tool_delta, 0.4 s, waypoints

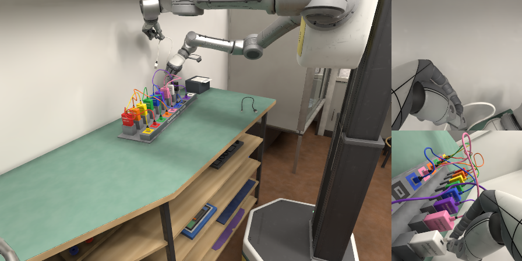R -167 420 1371, -50 86 7, -35 -13 -93, 0, tips 17 42 134, 18 57 135, 7 48 68, -11 46 60. L -188 198 1348, 39 82 42, 74 0 -67, 0, tips 19 -48 124, 19 -59 125, 7 -48 68, -11 -47 60. Base. Camera 1373, -2 48 88, 100 4 0

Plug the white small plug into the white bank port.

R501500506t505536481i508463478m500500500r500500500 L497499502500500500501t505468478i507530477m500500500r500500500 B500500500
